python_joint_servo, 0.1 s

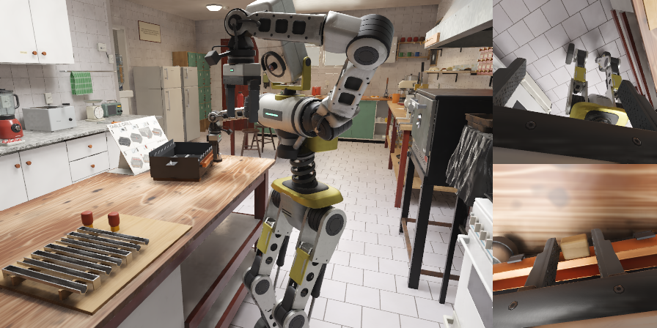R joints 99 136 -105 94 -98 82 -6, 50 -646 98, -1 -1 -100, 57 82 -1, 40. L joints -23 134 55 107 135 -97 50, 341 217 426, 0 0 -100, 0 -100 0, 110. Torso joints 446. Base. Camera 719 944 527, -46 -85 -27, -88 47 -1
right.servo_j([1.730, 2.379, -1.840, 1.633, -1.710, 1.423, -0.110])
right.gripper.move(0.040)
left.servo_j([-0.398, 2.343, 0.959, 1.868, 2.363, -1.686, 0.866])
left.gripper.move(0.110)
torso.move(0.446)
base.move(0.000, 0.000, 0.000)

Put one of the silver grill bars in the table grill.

right.servo_j([1.735, 2.386, -1.805, 1.644, -1.713, 1.462, -0.110])
left.servo_j([-0.398, 2.342, 0.959, 1.869, 2.363, -1.686, 0.866])
